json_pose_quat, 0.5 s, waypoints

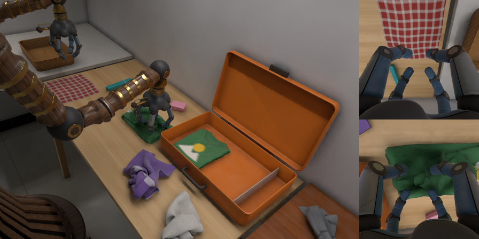R 671 -103 49, 0 10 -99, 70 71 7, 74, tips 0 -47 179, 47 0 179, 0 47 179, -47 0 179. L 506 464 190, 0 0 -100, -72 70 0, 50, tips 0 35 179, 35 0 179, 0 -34 179, -34 0 179. Base. Camera 101 -931 850, 52 59 -61, 79 -61 8
{"right": {"position": [0.671, -0.103, 0.049], "rotation": [0.021, -0.377, -0.925, -0.048], "gripper": 0.074, "thumb": [0.000, -0.047, 0.179], "index": [0.047, 0.000, 0.179], "middle": [0.000, 0.047, 0.179], "ring": [-0.047, 0.000, 0.179]}, "left": {"position": [0.506, 0.464, 0.190], "rotation": [0.001, 0.390, -0.921, -0.002], "gripper": 0.050, "thumb": [0.000, 0.035, 0.179], "index": [0.035, 0.000, 0.179], "middle": [0.000, -0.034, 0.179], "ring": [-0.034, 0.000, 0.179]}, "base": [0.000, 0.000, 0.000]}

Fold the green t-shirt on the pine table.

{"right": {"position": [0.668, -0.093, 0.135], "rotation": [-0.001, -0.378, -0.926, -0.001], "gripper": 0.075, "thumb": [0.000, -0.047, 0.178]}, "left": {"thumb": [0.000, 0.034, 0.179], "index": [0.034, 0.000, 0.179]}}
